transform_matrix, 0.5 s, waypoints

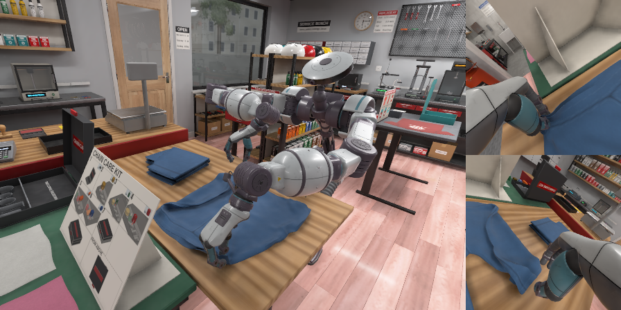R 667 -118 118, 1 1 -100, 54 -84 0, 43, tips 21 26 153, 30 89 155, 6 89 154. L 1079 194 36, -9 0 -100, -100 1 9, 0, tips 22 -45 154, 32 -63 155, 5 -58 154. Base. Camera 1432 557 572, -67 -63 -39, -69 72 5
right matrix: 0.839 0.543 0.008 0.667 0.543 -0.839 0.008 -0.118 0.011 -0.002 -1.000 0.118; gripper: 0.043; thumb: 0.021 0.026 0.153; index: 0.030 0.089 0.155; middle: 0.006 0.089 0.154
left matrix: -0.011 -0.996 -0.088 1.079 -1.000 0.010 0.003 0.194 -0.002 0.088 -0.996 0.036; gripper: 0.000; thumb: 0.022 -0.045 0.154; index: 0.032 -0.063 0.155; middle: 0.005 -0.058 0.154
base: 0.000 0.000 0.000

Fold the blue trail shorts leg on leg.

right matrix: 0.973 0.232 0.007 0.672 0.232 -0.973 0.005 -0.110 0.008 -0.003 -1.000 0.083; gripper: 0.042; thumb: 0.021 0.027 0.153; middle: 0.006 0.089 0.155
left matrix: -0.012 -0.996 -0.084 1.080 -1.000 0.011 0.005 0.194 -0.004 0.084 -0.996 0.037; thumb: 0.025 -0.077 0.141; index: 0.028 -0.043 0.146; middle: 0.007 -0.051 0.150
base: -0.001 0.000 0.000
